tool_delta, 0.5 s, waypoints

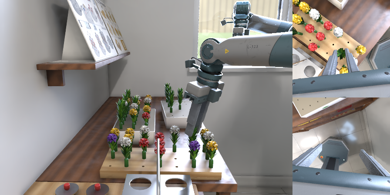R 477 99 1236, 0 100 0, 50 0 86, 128. L 145 274 706, -18 96 20, 74 0 67, 25. Base. Camera 401, 0 23 97, 100 1 0

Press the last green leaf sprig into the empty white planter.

R500500500 L546527458500500500497 B500500500
